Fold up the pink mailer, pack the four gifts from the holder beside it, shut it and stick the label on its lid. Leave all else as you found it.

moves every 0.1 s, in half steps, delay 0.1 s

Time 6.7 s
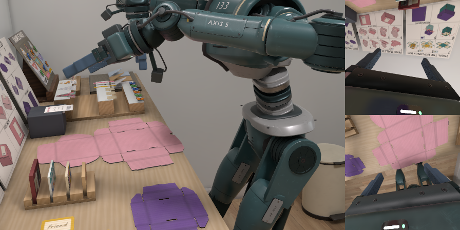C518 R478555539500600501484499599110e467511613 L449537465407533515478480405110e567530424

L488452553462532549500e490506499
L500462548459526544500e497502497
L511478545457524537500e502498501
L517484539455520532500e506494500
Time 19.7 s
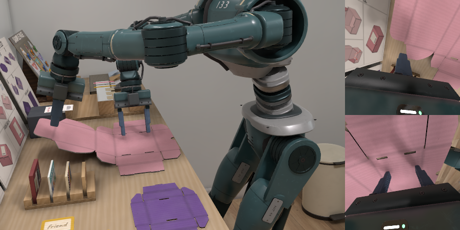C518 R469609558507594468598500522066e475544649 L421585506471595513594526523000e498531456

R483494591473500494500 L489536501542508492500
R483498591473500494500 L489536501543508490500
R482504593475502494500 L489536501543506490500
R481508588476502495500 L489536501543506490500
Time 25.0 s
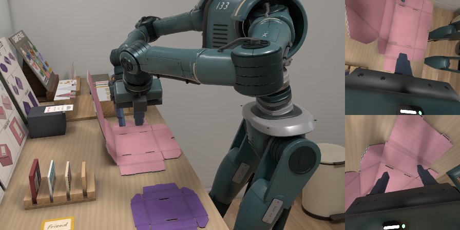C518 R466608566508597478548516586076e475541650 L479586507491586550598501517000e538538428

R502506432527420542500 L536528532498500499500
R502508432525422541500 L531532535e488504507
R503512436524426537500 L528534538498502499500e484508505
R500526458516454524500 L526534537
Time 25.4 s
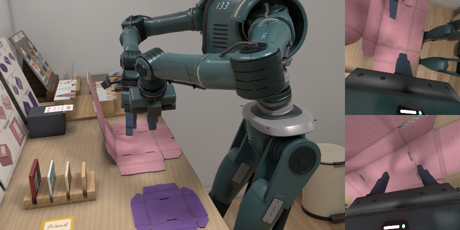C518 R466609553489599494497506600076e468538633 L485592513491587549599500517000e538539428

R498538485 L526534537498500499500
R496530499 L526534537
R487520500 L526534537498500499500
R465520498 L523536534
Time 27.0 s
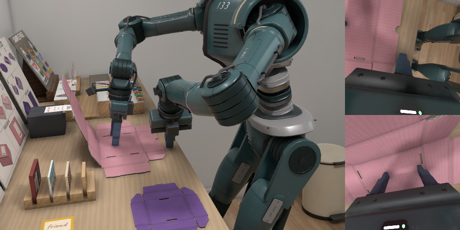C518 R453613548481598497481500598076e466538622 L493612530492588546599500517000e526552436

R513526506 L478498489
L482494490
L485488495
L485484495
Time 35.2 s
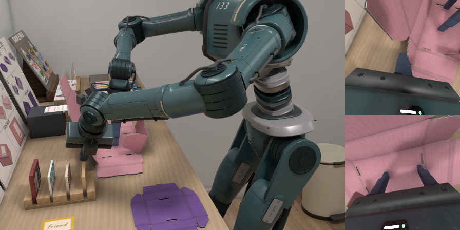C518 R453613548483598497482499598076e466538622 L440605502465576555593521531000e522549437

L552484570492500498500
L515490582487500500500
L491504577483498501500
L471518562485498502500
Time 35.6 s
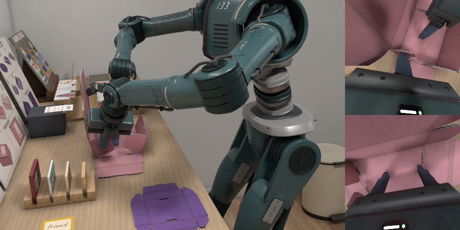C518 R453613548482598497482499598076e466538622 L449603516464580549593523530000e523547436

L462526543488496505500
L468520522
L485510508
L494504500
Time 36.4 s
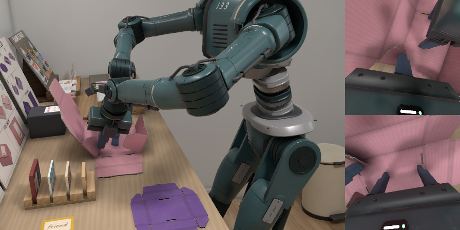C518 R453612549483598497482500598074e466538623 L451606521462583541592527530001e517548440

R487460571470506516460 L546426472456508474540
R482460593463508520460 L520440483459510471540
R480464592463508520460 L507472490473508473540
R467472588464508520460e575496638 L501488490482504476540
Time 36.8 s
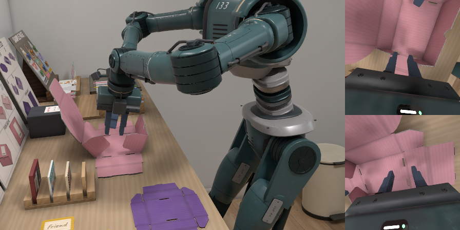C518 R450605563471593479486518597043e471536643 L458595518478595522596517520032e512539442

R450484583464508522462e581502617 L499490491486504479540
R428496570464508522500 L498492493487504479540
R422504549467506519500 L498494493489504480540
R444504527479504513500 L500496494491502487540
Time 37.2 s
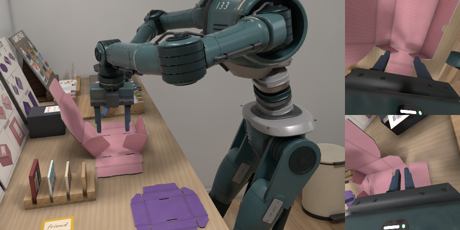C518 R439602578456579458486540591007e486536668 L458593516494599513599504516068e506536447

L501498498495500494537
hold
hold
hold
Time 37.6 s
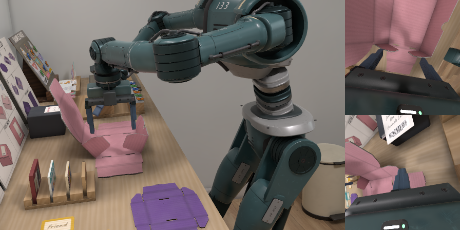C518 R434602581452575454486545588000e490538671 L458592516498599510599500516104e503535450

hold
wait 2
L502502501
hold
hold
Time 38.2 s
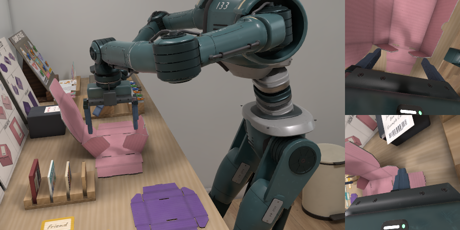C518 R434603581453575454486545588000e490538671 L458593516498599510599500516110e503535450

hold
L499516502
L500532506500500500488
L502530507
L503518503500500500469
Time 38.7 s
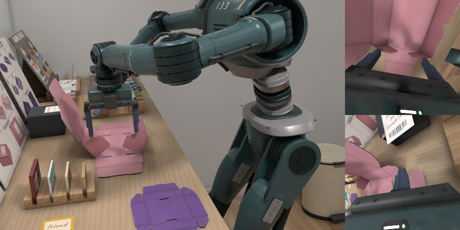C518 R434603581453575454486545588000e490538671 L458596516498599510599500516108e503536450

L506518500
R498502499 L506522500501500498466
L506522500
L506522500501500498471
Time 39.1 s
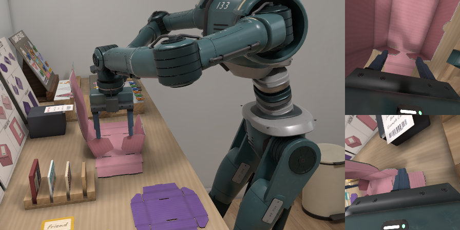C518 R434602581452575454486545588000e490538671 L458597517497599510599502516071e503537450

L507520498
L507520498499500498500
L505518497
L505520497
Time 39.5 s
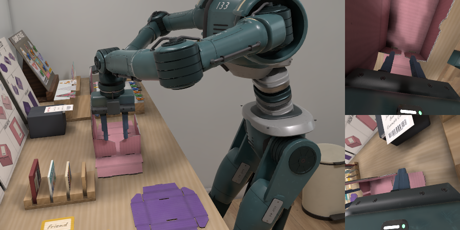C518 R434603581452575454486545588000e490538671 L459599517496599511599502516041e504538450

hold
hold
R474510484
R454520465496500499500
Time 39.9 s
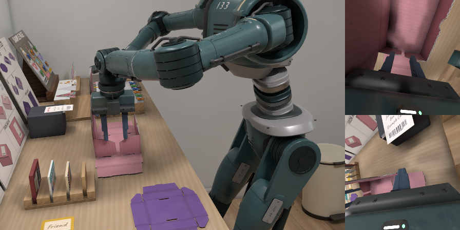C518 R434603581452575454486545588000e490538671 L459599517496599511599502516041e504538450

R467522450483500495500
R504516453471498491500
R551506472482496490500 L507518498
R583498490500492492500
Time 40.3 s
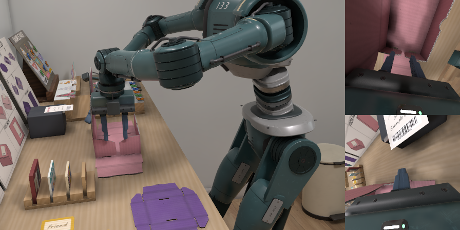C518 R429606572455571446487555583000e485542665 L459599517496599511599502516041e504538450

R591494476509492490500e501494502
R573496451505492489500
R544502430500494492500
R516506426497498497500
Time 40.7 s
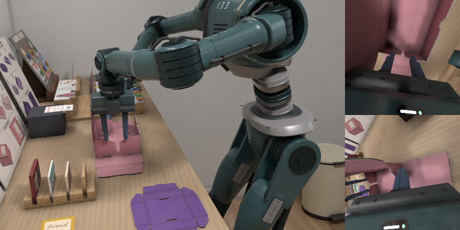C518 R446605566463575445487554583000e485542666 L459599517496599511599502515041e504538450

R489510434498502501500
R473510446497504503500
R473506467499502504500
R483502487
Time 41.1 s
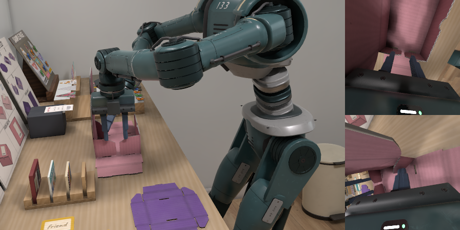C518 R445607553462574444487556582000e479547655 L459599517496599511599502515041e504538450

R492500498
R503500505
R532500526
R557498553501500498500
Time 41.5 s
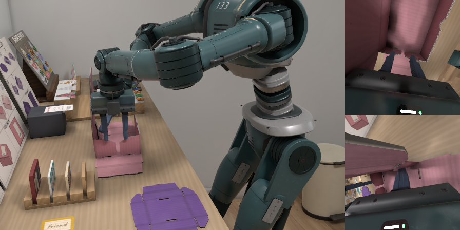C518 R444607551462573444487556582000e478548654 L459599517496599511599502515041e504538450

R560492579500492487500
R549486594499482477500e554432583
R535484597498480472500e556424576
R530486593496482474500
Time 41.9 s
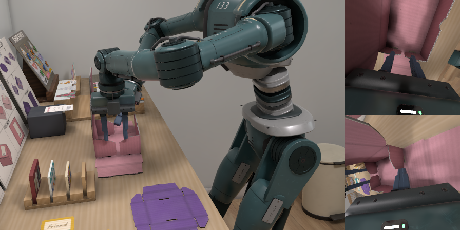C518 R455606566471576442486557581000e488542668 L459599517496599511599502515041e504538450

R543490578496482474500
R566494558497480474500
R566506510497480474500
R547520462497480474500
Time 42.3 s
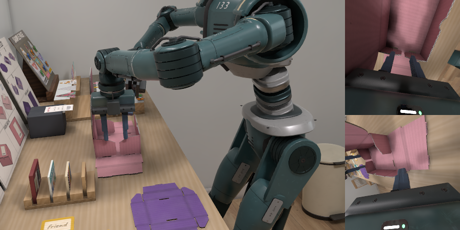C518 R465603583494578437487562578000e500534680 L459599517496599511599502515041e504538450

R502520446502486480500
R455508461509494492500e438498450
R437500460515498500500
R443498441518500503500
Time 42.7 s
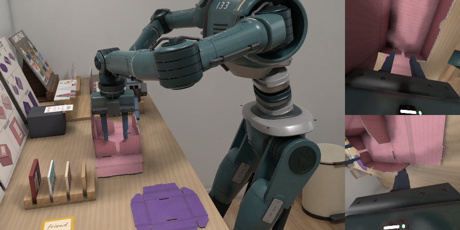C518 R467606575510578439488562577000e491535672 L459599517496599511599502516041e504538450

R468500427520500502500
R492504431521500500500
R518508441518498497500
R539510449516496495500
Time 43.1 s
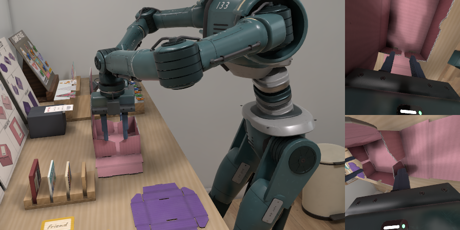C518 R460606563510586450486550585000e477533657 L459599517496599511599502516041e504538450

R537508467512496493500
R524504484e489492480
R509502497
R504500499498498499500
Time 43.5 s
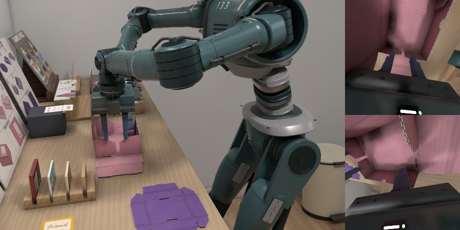C518 R466607555513590458486543589000e472531647 L459599517496599511599502515041e504538450

R479496508497498516500
R445492523493500538500
R435480543498508535500
R447470563510516516520 L507518498
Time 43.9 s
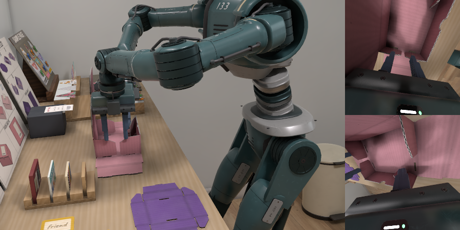C518 R462607557502590456480543588000e473530650 L459599517496599511599502515041e504538450

R458472583522512503500e522462536
R461484601530502497500e522464532
R464500612537494495500
R468514612538490493500
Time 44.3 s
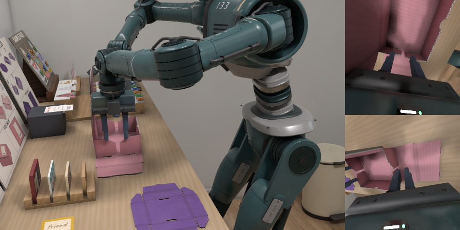C518 R451601577494596471483528595020e479522659 L459599517496599511599502515041e504538450

R477534608538488493500
R487556603537490495500
R495560570528492496500
R498550529e490510486
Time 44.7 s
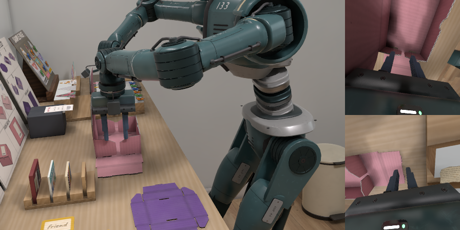C518 R447608597499600494477506597020e480523661 L459599517496599511599502515041e504538450

R498530501
hold
R499508498
hold
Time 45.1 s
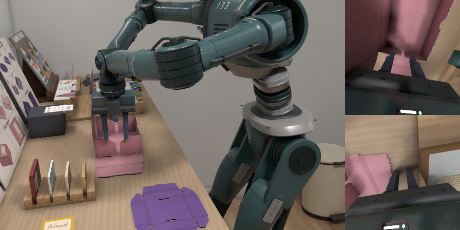C518 R447614600500600500475500597020e479524659 L459599517496599511599502515041e504538450

hold
R502506492
R504502487500502500500
R505502483
R506502481
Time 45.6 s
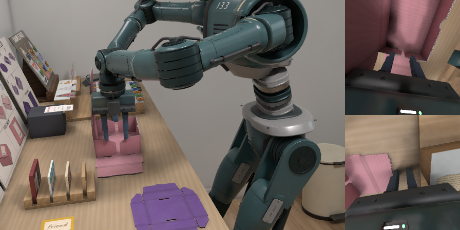C518 R447614599500600501476499597019e478524658 L459599517496599511599502515041e504538450

R502500486494500513500
R501498490490500533500
R500498492487500548500
R500498492484500558500
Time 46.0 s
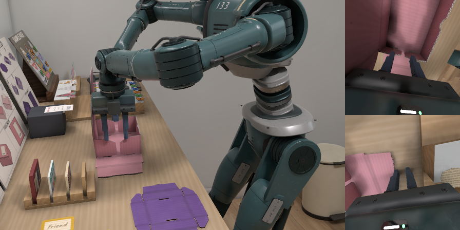C518 R448613598485599498477498597018e479524660 L459599517496599510599502515041e504538450

R500496492482498559500
R502496492485512548500e528552532 Le499506502
R504494493491530529500e505548504
R504476489491530510500
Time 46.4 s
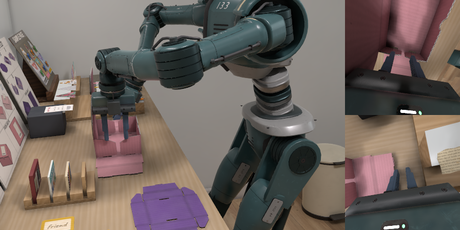C518 R448613598449586492483499599019e486530668 L459599517496599510599502515041e504538450

R502450480488514498500
R502434471480502490500
R503432463476494484511
R501440456473492485500
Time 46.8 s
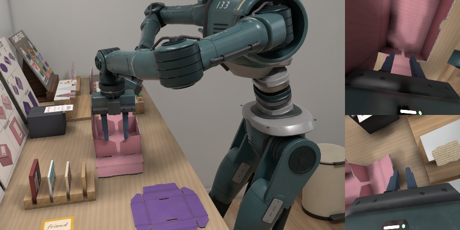C518 R449603595451586490493508599019e487530669 L459599517496599510599502516041e504538450

R498448451472492487500
R497458443479494487500
R496466432485494489500
R499480443492494493500
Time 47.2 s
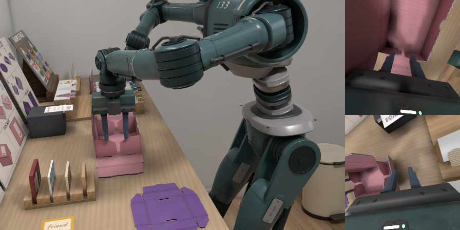C518 R449592582461588472490526596029e487525668 L459599517496599510599502516041e504538450

R498492472
R498500493
hold
hold
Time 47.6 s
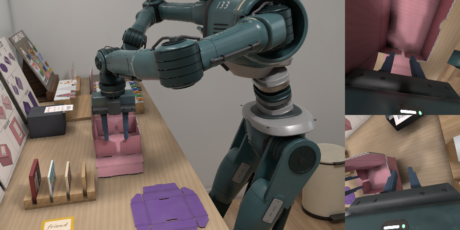C518 R449591579462588470489527595030e485524667 L459599517496599510599502516041e504538450

hold
R496504474498496499512
R493506448495494503518e471502466
R492512437489496509500e471510466
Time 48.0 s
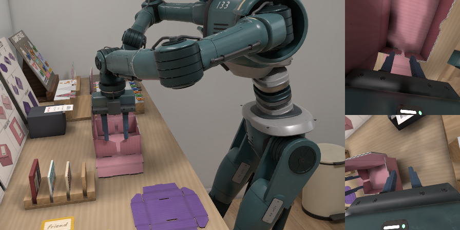C518 R448591576463587469487529595037e484525666 L459599517496599510599502516041e504538450

R492518443483502514500
R494524450482508518500
R496526453487510521500
R495528455499508525500
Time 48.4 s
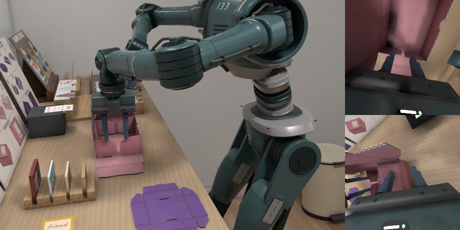C518 R447596564451578461486537592047e477532657 L459599517496599510599502516041e504538450

R494528456513508527500
R493534469523508528500
R493538483527506527500
R493536496530504520500
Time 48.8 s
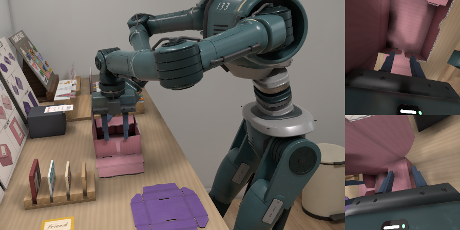C518 R446601557436571471485525596048e472538646 L459599517496599511599502516041e504538450

R496532505531502509496
R498526508528500504500
R497520510524500503489
R496514511
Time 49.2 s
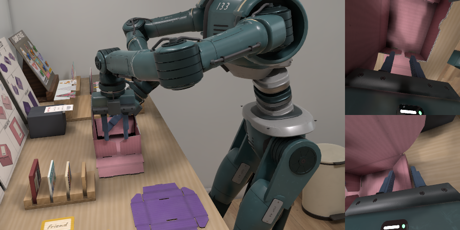C518 R446606558431570485484505599040e468540635 L459599517496599511599502516041e504538450

R496508513506500500487
R495504515
R496500513500500500485
R495498511500502500500
